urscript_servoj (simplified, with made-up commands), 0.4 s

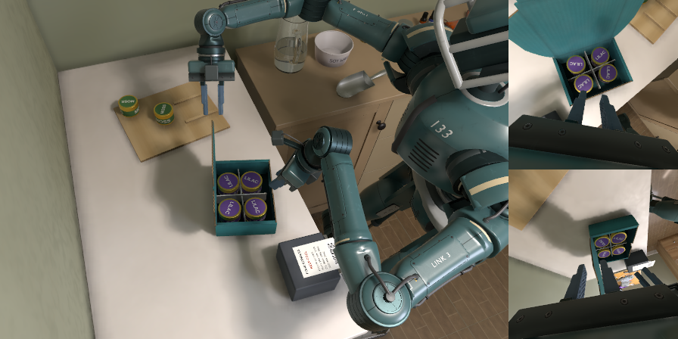R joints 100 38 -95 66 128 -77 -63, 579 -164 196, 2 58 -81, -100 3 0, 26. L joints 86 32 -77 121 -111 86 52, 434 34 158, 40 -24 -88, -57 -82 -4, 26. Torso joints 382. Base. Camera 574 590 961, -9 -59 -80, -100 9 4
right: servoj([1.7512, 0.6709, -1.6657, 1.1546, 2.2409, -1.3458, -1.1069])
right: rq_move(194)
left: servoj([1.5089, 0.5575, -1.3477, 2.1043, -1.9295, 1.4962, 0.9090])
left: rq_move(195)
set_torso([0.382])
set_base([0.000, 0.000, 0.0000])

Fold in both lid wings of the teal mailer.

right: servoj([1.7453, 0.6621, -1.6626, 1.1551, 2.2363, -1.3361, -1.0999])
left: servoj([1.5679, 0.6180, -1.2909, 1.8944, -1.6940, 1.5048, 0.3620])
set_base([0.000, 0.000, 0.0001])
